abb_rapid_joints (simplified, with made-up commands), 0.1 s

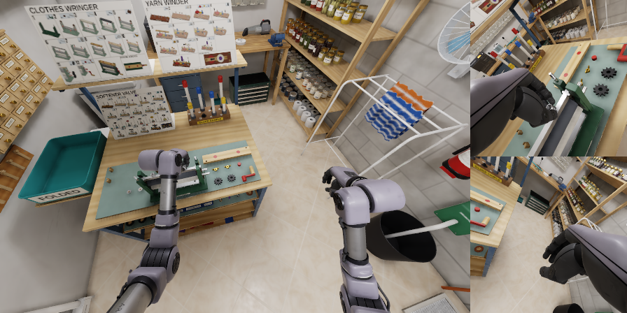R joints 13 21 126 13 -98 17, 490 -356 291, 5 -2 -100, 99 -14 5, 16, tips 15 31 124, 22 63 125, 5 62 125, -11 40 66, -27 38 59. L joints 30 0 88 8 -83 -14, 625 243 206, -1 1 -100, -96 26 1, 10, tips 15 -32 124, 21 -57 125, 5 -57 125, -12 -42 58, -28 -39 52. Torso joints 649. Base. Head 0 55. Camera 232 0 852, 57 0 -82, 0 -100 0
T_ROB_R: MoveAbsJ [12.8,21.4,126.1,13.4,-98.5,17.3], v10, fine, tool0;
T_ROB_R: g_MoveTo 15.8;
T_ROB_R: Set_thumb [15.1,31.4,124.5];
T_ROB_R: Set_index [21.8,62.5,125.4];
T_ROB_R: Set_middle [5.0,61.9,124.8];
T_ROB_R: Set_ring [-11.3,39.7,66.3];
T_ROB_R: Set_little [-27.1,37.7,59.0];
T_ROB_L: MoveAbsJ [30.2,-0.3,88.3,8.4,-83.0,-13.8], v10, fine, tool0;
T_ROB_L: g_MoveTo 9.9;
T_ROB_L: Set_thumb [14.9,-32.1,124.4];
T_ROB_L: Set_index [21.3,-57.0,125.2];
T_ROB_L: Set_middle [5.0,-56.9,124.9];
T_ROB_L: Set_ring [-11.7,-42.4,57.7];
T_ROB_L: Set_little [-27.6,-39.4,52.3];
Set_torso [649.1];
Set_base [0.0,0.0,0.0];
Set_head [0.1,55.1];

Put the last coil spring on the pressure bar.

T_ROB_R: Set_thumb [15.0,31.4,124.8];
T_ROB_R: Set_index [21.4,62.5,125.4];
T_ROB_R: Set_middle [5.0,62.4,125.6];
T_ROB_R: Set_ring [-11.4,39.6,66.2];
T_ROB_R: Set_little [-27.5,38.2,58.9];
T_ROB_L: MoveAbsJ [29.7,-0.1,87.6,8.5,-81.7,-14.0], v60, fine, tool0;
T_ROB_L: g_MoveTo 0.0;
T_ROB_L: Set_thumb [15.4,-39.5,122.1];
T_ROB_L: Set_index [21.4,-54.8,123.9];
T_ROB_L: Set_middle [5.0,-51.5,122.4];
T_ROB_L: Set_ring [-11.5,-42.1,58.3];
T_ROB_L: Set_little [-27.3,-39.6,52.9];
